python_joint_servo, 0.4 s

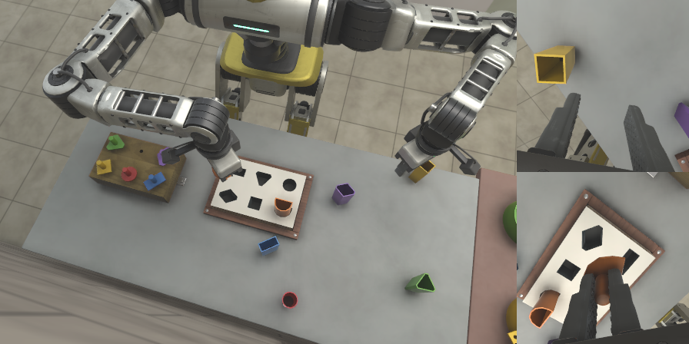R joints 91 16 -80 103 -86 100 -50, 371 -3 173, 0 -1 -100, -67 -74 1, 12. L joints 118 111 -111 135 -93 101 -109, 240 402 119, 0 -1 -100, 71 -70 0, 43. Torso joints 389. Base. Camera 635 169 895, -35 -12 -93, -25 97 -3
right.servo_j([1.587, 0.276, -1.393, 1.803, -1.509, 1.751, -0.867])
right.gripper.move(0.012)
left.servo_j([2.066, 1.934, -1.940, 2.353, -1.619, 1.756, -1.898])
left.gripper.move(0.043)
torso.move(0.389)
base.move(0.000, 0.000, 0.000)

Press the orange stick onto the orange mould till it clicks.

right.servo_j([1.614, -0.040, -1.424, 1.453, -1.546, 1.717, -0.600])
right.gripper.move(0.007)
left.servo_j([1.898, 2.080, -1.812, 2.278, -1.663, 1.712, -1.962])
